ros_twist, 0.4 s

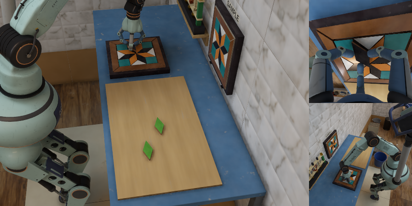R 380 307 41, -12 -4 -99, 78 -62 -7, 35, tips 0 -25 132, 23 13 132, -22 12 132. Base. Camera 249 -1085 1003, 13 71 -69, 99 -17 1

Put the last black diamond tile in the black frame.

twist: {linear: {x: 0.002, y: 0.002, z: -0.017}, angular: {x: -0.03, y: 0.03, z: -0.02}}
gripper: {position: 0.020}
thumb: {thumb_x: 0.000, thumb_y: 0.000, thumb_z: 0.000}
index: {index_x: 0.000, index_y: 0.000, index_z: 0.000}
middle: {middle_x: 0.000, middle_y: 0.000, middle_z: 0.000}
cmd_vel: {linear: {x: 0.000, y: 0.000}, angular: {z: 0.000}}
